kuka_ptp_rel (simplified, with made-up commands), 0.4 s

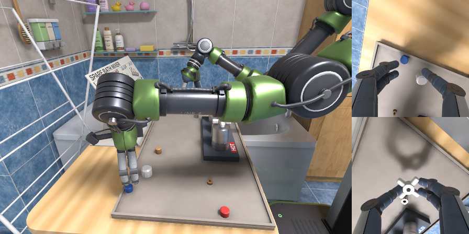R joints 9 25 96 29 -92 140, 638 -255 76, 0 0 -100, -77 -64 0, 28, tips 0 -22 145, 12 24 147, -12 22 147. L joints 9 56 38 40 -87 99, 775 259 60, 0 0 -100, 30 -95 0, 46, tips 0 32 145, 12 -32 147, -12 -31 146. Torso joints 533. Base. Camera 606 650 406, 11 -90 -43, -99 -11 -3

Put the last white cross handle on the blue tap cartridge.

R: PTP_REL {A1 -7.33, A2 -1.06, A3 13.83, A4 -1.85, A5 -8.90, A6 9.30}
R: GRIP(12.6)
R: SET_thumb({thumb_x 0.0, thumb_y 6.4, thumb_z -3.2})
R: SET_index({index_x 0.0, index_y -5.4, index_z -3.1})
R: SET_middle({middle_x 0.0, middle_y -5.1, middle_z -2.5})
L: PTP_REL {A1 0.03, A2 0.08, A3 -0.05, A4 -0.01, A5 -0.05, A6 0.01}
L: GRIP(46.8)
